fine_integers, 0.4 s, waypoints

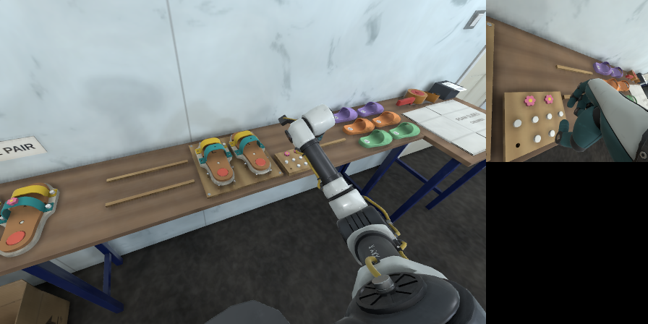R 503 -574 72, -6 -8 -100, 70 -72 2, 14, tips 18 27 107, 18 67 108, 6 43 75, -10 40 66, -21 39 59. Base. Head -30 40. Camera 112 -47 583, 60 -38 -71, -49 -87 4
50349,-57391,7226,28587,11630,-1312,1360,1773,2657,10700,1762,6697,10806,645,4337,7452,-1011,4046,6591,-2117,3934,5938,0,0,0,-5176,6982

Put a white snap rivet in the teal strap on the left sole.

47178,-60970,3427,29318,10256,-1488,1382,1764,2619,10749,1763,6703,10802,645,4339,7463,-1015,4046,6598,-2149,3941,5886,-17,53,1,-5147,6993
